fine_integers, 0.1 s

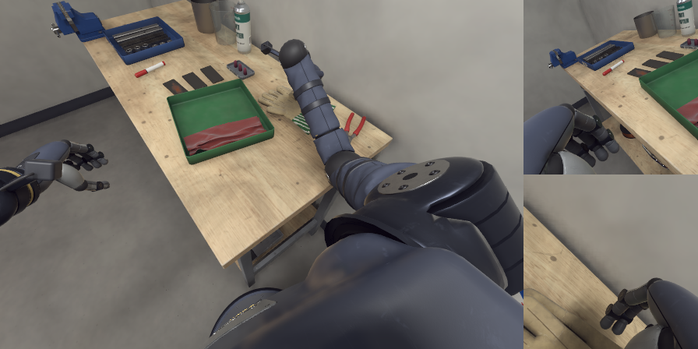R 557 -559 57, 8 -10 -99, 24 -96 11, 24, tips 16 31 122, 23 69 124, 6 72 124, -10 41 58, -22 40 53. L 510 60 158, 14 -36 -92, -94 25 -24, 36, tips 15 -21 124, 21 -73 126, 4 -73 125, -13 -73 122, -28 -75 109. Camera 108 -44 527, 45 -34 -82, -61 -80 0
55702,-55861,5717,30100,3784,979,2440,1558,3114,12250,2328,6915,12441,613,7192,12418,-977,4077,5832,-2150,4035,5282,50988,6039,15824,17688,-24085,5746,3649,1528,-2112,12421,2122,-7267,12562,397,-7255,12532,-1303,-7258,12201,-2769,-7517,10900

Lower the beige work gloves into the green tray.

55640,-55707,6606,29791,3757,1065,4780,1458,1514,12450,2326,7833,12527,612,7892,12518,-977,3977,6532,-2150,3935,5882,50955,6066,15845,17686,-24086,5755,3641,1517,-2135,12419,2072,-7263,12596,413,-7323,12533,-1301,-7276,12205,-2766,-7522,10898
